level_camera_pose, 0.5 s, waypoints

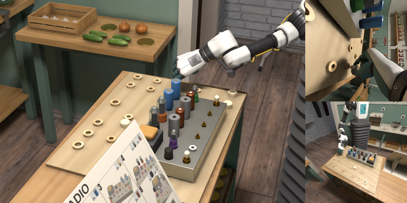R 89 831 1468, -42 75 51, -78 -1 -63, 4, tips 16 34 124, 16 59 126, 7 45 63, -10 43 56, -22 42 51. Base. Camera 882, 0 53 85, 100 0 0
R522708617458575551422499437004t500500500i500500500m500500500r500500500l500500500 B500500500

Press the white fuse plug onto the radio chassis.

R522710617458576550422499437000t501511497i501489497m500499501
